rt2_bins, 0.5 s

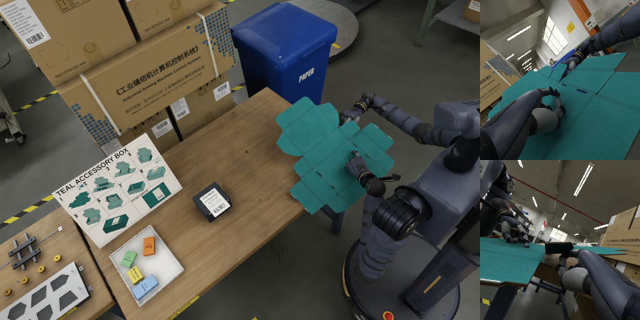R 545 -125 791, -22 71 -67, 9 70 71, 0, tips 33 78 94, 26 107 122, 6 40 64, -10 38 59, -22 38 54. L 386 -10 785, 43 -20 -88, -80 36 -48, 0, tips 33 -75 97, 29 -115 119, 6 -40 64, -10 -37 58, -22 -37 54. Base. Camera -107 773 2047, 55 -28 -79, -60 -79 -14

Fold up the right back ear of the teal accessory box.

0 117 119 149 63 157 146 255 128 128 128 129 130 127 128 128 128 128 128 128 128 128 128 128 128 128 128 128 128 255 128 127 127 128 129 128 128 128 128 128 128 128 128 128 128 128 128 128
